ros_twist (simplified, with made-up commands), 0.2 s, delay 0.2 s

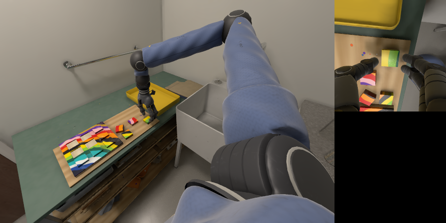R 659 -374 64, 0 0 -100, -99 -13 0, 56, tips 0 -40 177, 15 38 178, -15 39 178. Head -42 40. Camera 119 -63 616, 57 -51 -65, -67 -74 0

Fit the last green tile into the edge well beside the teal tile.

twist: {linear: {x: 0.003, y: 0.007, z: -0.065}, angular: {x: 0.00, y: 0.00, z: 0.00}}
gripper: {position: 0.056}
thumb: {thumb_x: 0.000, thumb_y: 0.000, thumb_z: 0.000}
index: {index_x: 0.000, index_y: 0.000, index_z: 0.000}
middle: {middle_x: 0.000, middle_y: 0.000, middle_z: 0.000}
head: {pan: 0.00, tilt: 0.00}
